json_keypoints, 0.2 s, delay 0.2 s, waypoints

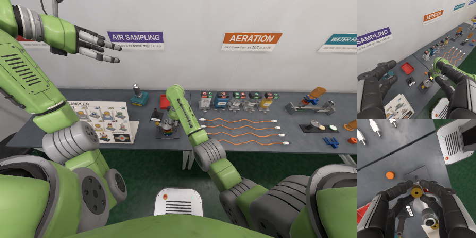R 527 31 139, 0 0 -100, -93 37 1, 12, tips 18 -14 147, 18 14 147, -18 15 147, -18 -14 146. L 517 251 595, 62 -54 -57, -66 -75 0, 85, tips 18 50 147, 18 -50 147, -18 -50 147, -18 50 147. Base. Camera 106 4 785, 57 2 -82, 3 -100 0
{"right": {"points": [527.7, 30.2, 258.7, 542.3, 24.7, 138.6, 512.2, 36.8, 138.8], "thumb": [18.3, -14.4, 146.6], "index": [18.4, 14.0, 146.6], "middle": [-18.4, 14.9, 146.8], "ring": [-18.4, -14.5, 146.4]}, "left": {"points": [443.1, 315.7, 663.1, 482.6, 211.3, 594.7, 551.6, 290.0, 594.5], "thumb": [18.4, 50.2, 146.7], "index": [18.4, -50.4, 146.7], "middle": [-18.4, -50.5, 146.8], "ring": [-18.4, 50.3, 146.9]}, "base": [0.0, 0.0, 0.000]}

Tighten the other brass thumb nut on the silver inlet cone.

{"right": {"points": [527.3, 31.5, 257.2, 536.4, 37.8, 137.2, 517.2, 25.7, 137.3], "thumb": [18.3, -9.4, 146.6], "index": [18.4, 9.0, 146.6], "middle": [-18.4, 8.9, 146.9], "ring": [-18.4, -9.5, 146.4]}, "left": {"points": [443.3, 315.7, 663.0, 482.7, 211.3, 594.6, 551.8, 290.1, 594.4], "thumb": [18.4, 50.3, 146.7], "index": [18.4, -50.6, 146.3], "middle": [-18.4, -50.7, 146.8], "ring": [-18.4, 51.1, 146.8]}, "base": [0.2, 0.4, 0.000]}
